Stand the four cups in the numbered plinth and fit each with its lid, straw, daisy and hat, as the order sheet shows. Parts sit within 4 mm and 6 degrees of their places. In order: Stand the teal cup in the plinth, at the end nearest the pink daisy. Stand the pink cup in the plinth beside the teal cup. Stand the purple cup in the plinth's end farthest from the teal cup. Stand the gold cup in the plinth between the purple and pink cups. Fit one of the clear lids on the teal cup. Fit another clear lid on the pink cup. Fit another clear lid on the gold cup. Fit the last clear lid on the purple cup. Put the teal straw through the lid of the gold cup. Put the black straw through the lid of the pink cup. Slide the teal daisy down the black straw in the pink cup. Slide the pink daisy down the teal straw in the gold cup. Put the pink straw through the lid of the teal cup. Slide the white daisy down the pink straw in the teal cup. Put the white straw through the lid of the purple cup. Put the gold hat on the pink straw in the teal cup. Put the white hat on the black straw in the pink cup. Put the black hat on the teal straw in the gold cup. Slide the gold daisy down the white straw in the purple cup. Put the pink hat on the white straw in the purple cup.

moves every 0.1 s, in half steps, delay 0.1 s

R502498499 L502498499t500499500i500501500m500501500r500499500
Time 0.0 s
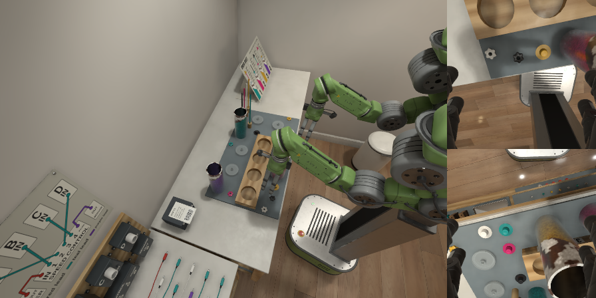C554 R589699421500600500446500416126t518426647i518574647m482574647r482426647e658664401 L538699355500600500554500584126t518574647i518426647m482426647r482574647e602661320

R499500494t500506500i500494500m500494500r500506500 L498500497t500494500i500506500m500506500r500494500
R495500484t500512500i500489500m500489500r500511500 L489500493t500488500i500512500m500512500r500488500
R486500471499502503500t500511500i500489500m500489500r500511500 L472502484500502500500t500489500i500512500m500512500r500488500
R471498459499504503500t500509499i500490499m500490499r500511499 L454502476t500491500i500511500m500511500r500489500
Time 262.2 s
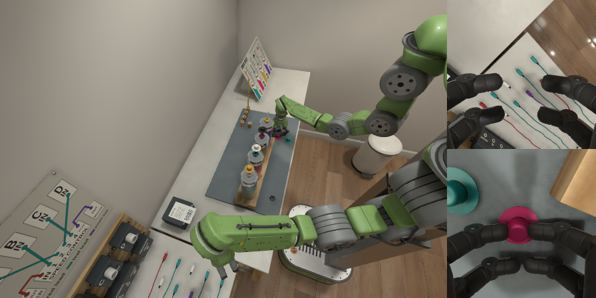C554 R562752455500600500400500494015t519482629i518513630m482509628r482491628e615676400 L483679277500600500542500409034t518525630i518475630m482475630r482525630e556640286

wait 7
R503492501
R503480501502498499500
R499458504502492499500
R496438508500488500500
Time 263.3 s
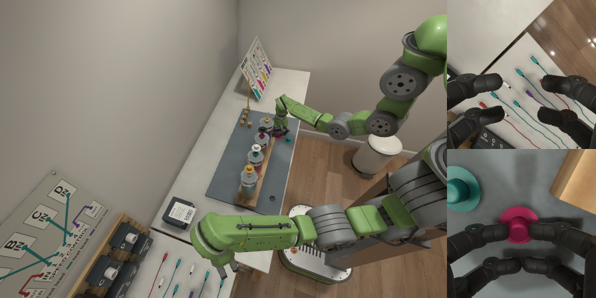C554 R562750455500600500400500494014t519483630i518513630m482508628r482492628e615675400 L483679277500600500542500409034t518525630i518475630m482475630r482525630e556640286

R490418514500484500500
R482406516500482500500
R473400515500480500500
R468398512498480501500
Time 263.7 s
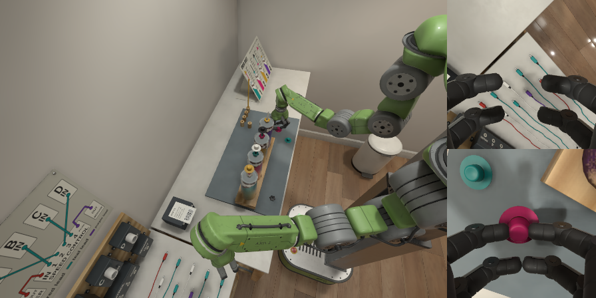C554 R560734458500600501401500483014t519483630i518513630m482508628r482492628e614671401 L483679277500600500542500409034t518525630i518475630m482475630r482525630e556640286

R462400506497482499500
R458402499499482498500
R453402492499482498500
R454402487500482500500
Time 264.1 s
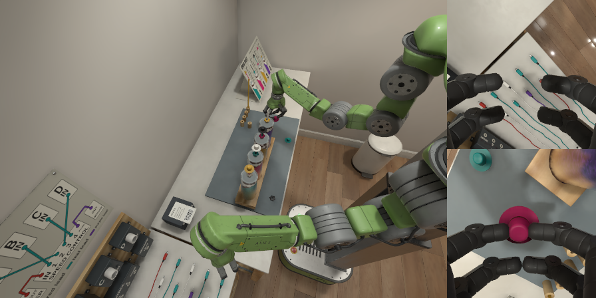C554 R552714459500600501405500470014t519483630i518513630m482508628r482492628e607663406 L483679277500600500542500409034t518525630i518475630m482475630r482525630e556640286

R454404481498480501500
R456408474498480501500
R459410463500480500500
R460418454500480500500
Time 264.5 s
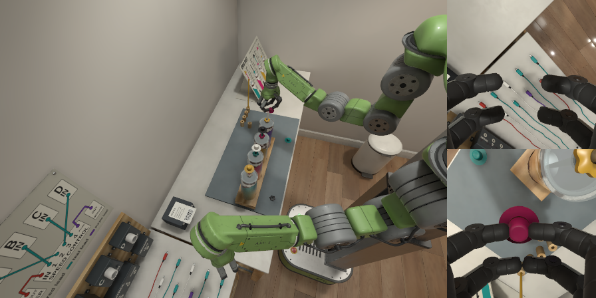C554 R542694456500600500410500457014t519483630i518513630m482508628r482492628e600652408 L483679277500600500542500409034t518525630i518475630m482475630r482525630e556640286

R465434450499484498500
R472452452497488499500
R482470464498492501500e490470489 Le498502501
R491482478
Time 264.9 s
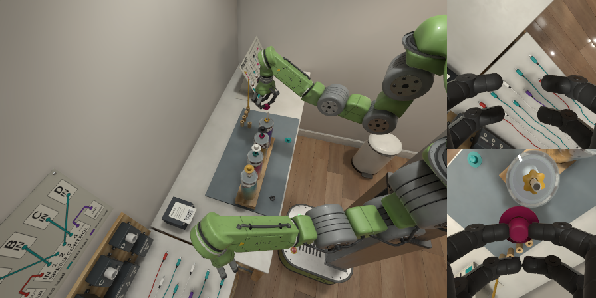C554 R534679445500600500416500446014t519483630i518513630m482508628r482492628e596641405 L483679277500600500542500409034t518525630i518475630m482475630r482525630e556640286

R497492490
hold
hold
hold
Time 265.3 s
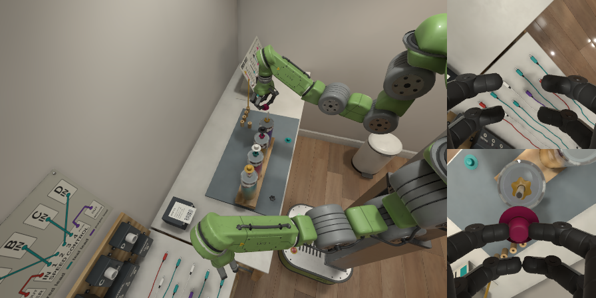C554 R533678443500600500416500445014t519483630i518513630m482508628r482492628e596640405 L483679277500600500543500409034t518525630i518475630m482475630r482525630e556640286

R512498486
R520498470
R521500468
R517502476
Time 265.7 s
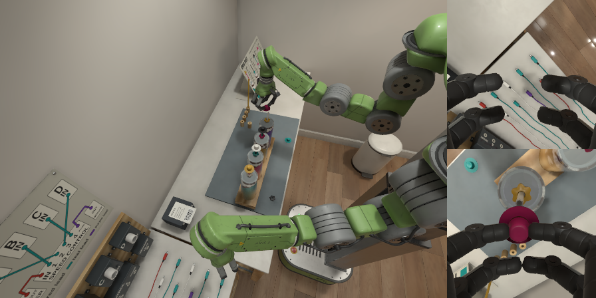C554 R534678440500600500416500445014t519483630i518513630m482508628r482492628e598640403 L483679277500600500542500409034t518525630i518475630m482475630r482525630e556640286

R510508486
R504512494
R500514500
R500512500
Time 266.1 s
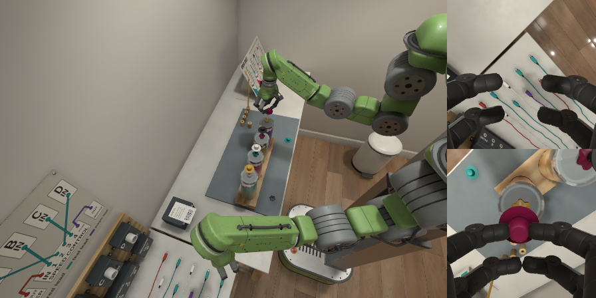C554 R537680436500600500416500445014t519483630i518513630m482508628r482492628e600643401 L483679277500600500542500409034t518525630i518475630m482475630r482525630e556640286

R500510500
R501508497
R502506499
R504506499
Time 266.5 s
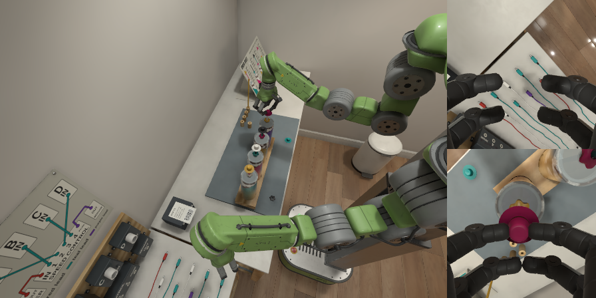C554 R536682436500600500416500445014t519483630i518513630m482508628r482492628e600644401 L483679277500600500542500409034t518525630i518475630m482475630r482525630e556640286

hold
hold
hold
Rt500502499i500497499
Rt500501500i500499500
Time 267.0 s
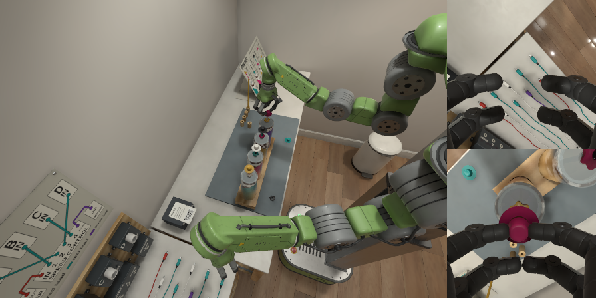C554 R536682436500600500416500445014t519483630i518513630m482508628r482492628e600645401 L483679277500600500542500409034t518525630i518475630m482475630r482525630e556640286

R502500499t500499500i500501500m500501500r500499500
Rt500498500i500502500m500502500r500498500
Rt500497499i500502499m500503500r500497500
Rt500497499i500503499m500504500r500496500
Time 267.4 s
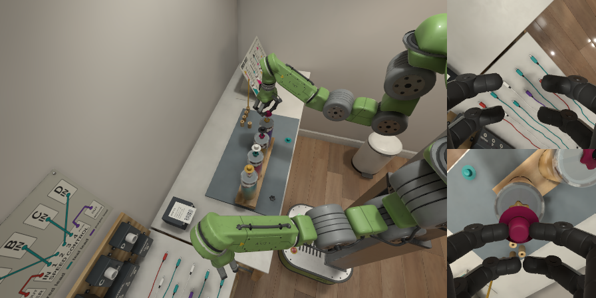C554 R536683436500600500416500445017t519481630i518515631m482509628r482491628e600645401 L483679277500600500542500409034t518525630i518475630m482475630r482525630e556640286

Rt500496500i500505500m500509501r500491501
Rt500499501i500505500m500509502r500491502
Rm500508502r500492502
Ri500502500
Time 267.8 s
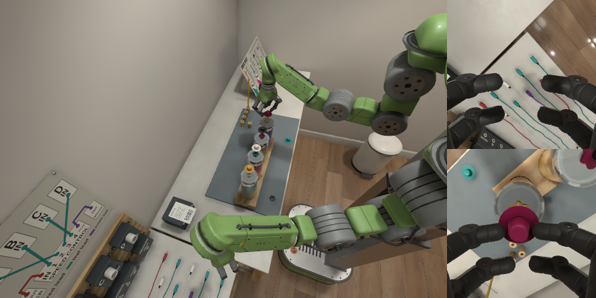C554 R536683436500600500416500445026t519478630i518520630m482518629r482483629e600645401 L483679277500600500542500409034t518525630i518475630m482475630r482525630e556640286

hold
hold
Rr500499501
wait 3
R503492501
R503482501
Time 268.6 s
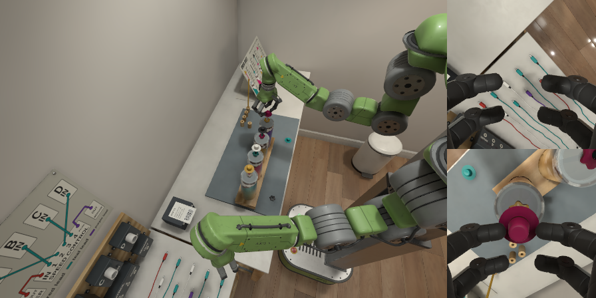C554 R536683436500600500416500445026t519479631i518521630m482521630r482479631e600644401 L483679277500600500542500409034t518525630i518475630m482475630r482525630e556640286

R502470506501500502500
R502464518501502504500
R500458540503506510500
R501454567504512513500
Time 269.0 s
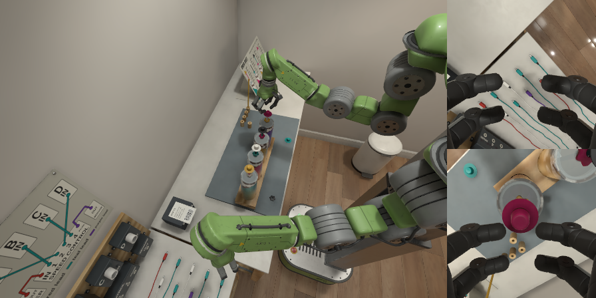C554 R536676439498600501416499446026t519479631i518521630m482521630r482479631e599641403 L483679277500600500542500409034t518525630i518475630m482475630r482525630e556640286

R503452587503518510500
R511454599500522500500
R520460596496524493500
R529466583496522489500
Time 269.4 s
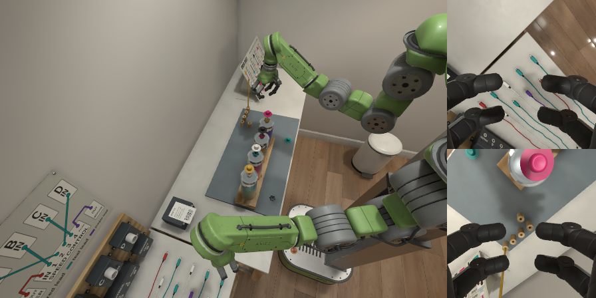C554 R536667457495600502410496458026t519479631i518521630m482521630r482479631e595633413 L483679277500600500542500409034t518525630i518475630m482475630r482525630e556640286

R532474559497518490500
R526482536501510496500
R518490515502504499500
R509494503502502499500
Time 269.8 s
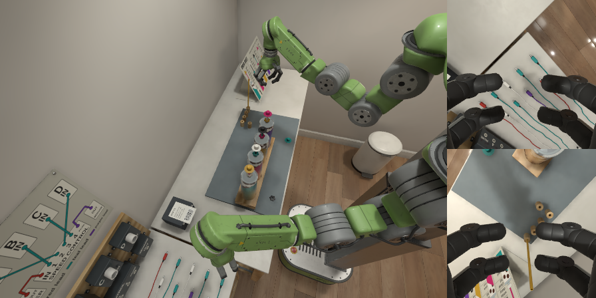C554 R542663469500600500405500467026t519479631i518521630m482521630r482479631e594627419 L483679277500600500542500409034t518525630i518475630m482475630r482525630e557640286

hold
hold
hold
hold
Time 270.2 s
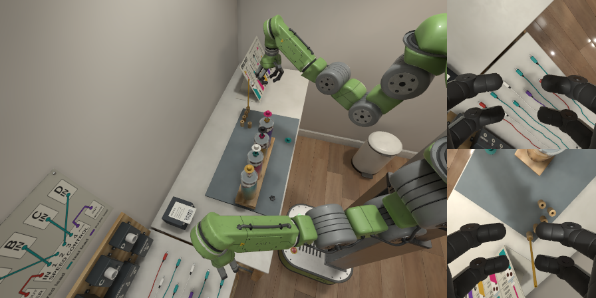C554 R542662469500600500405500468026t519479631i518521630m482521630r482479631e594627419 L483679277500600500542500409034t518525630i518475630m482475630r482525630e556640286

hold
hold
hold
hold
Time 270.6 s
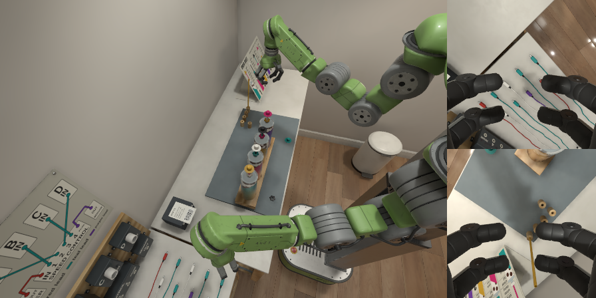C554 R542662469500600500405500468026t519479631i518521630m482521630r482479631e594627419 L483679277500600500542500409034t518525630i518475630m482475630r482525630e556640286

hold
hold
hold
hold
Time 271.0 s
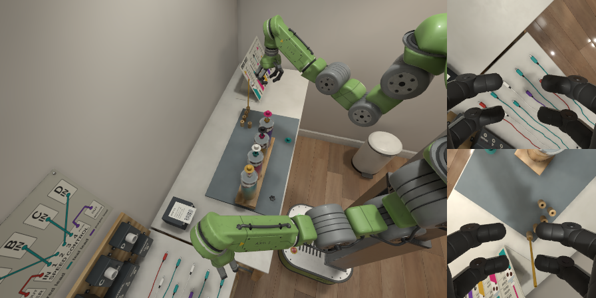C554 R542662469500600500405500468026t519479631i518521630m482521630r482479631e594627419 L483679277500600500542500409034t518525630i518475630m482475630r482525630e556640286

hold
hold
hold
hold
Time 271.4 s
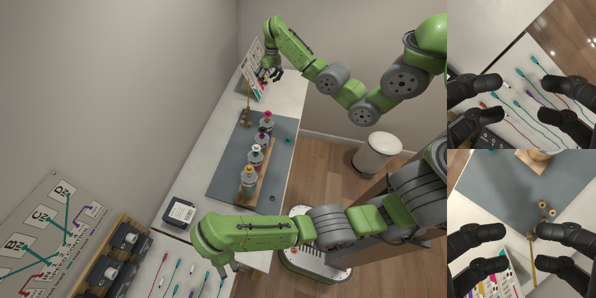C554 R542662469500600500405500468026t519479631i518521630m482521630r482479631e594627419 L483679277500600500542500409034t518525630i518475630m482475630r482525630e556640286

done
